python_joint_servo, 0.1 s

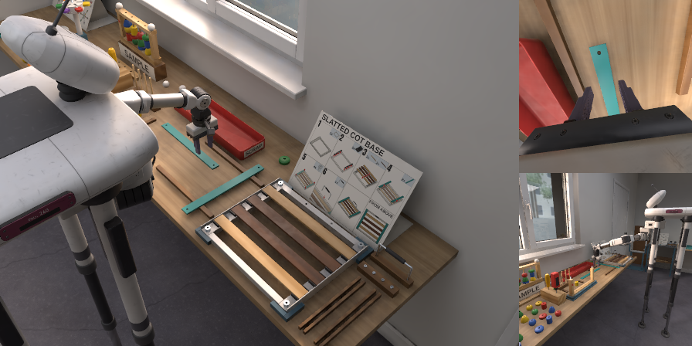R joints -74 89 109 80 87 70 86, 713 341 60, 1 0 -100, -100 2 -1, 46. Torso joints 656. Base. Camera -141 -897 1310, 50 54 -68, 74 -68 0
arm.servo_j([-1.296, 1.560, 1.911, 1.398, 1.525, 1.229, 1.496])
arm.gripper.move(0.046)
torso.move(0.656)
base.move(0.000, 0.000, 0.000)

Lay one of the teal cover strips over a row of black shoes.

arm.servo_j([-1.292, 1.546, 1.917, 1.363, 1.528, 1.221, 1.523])
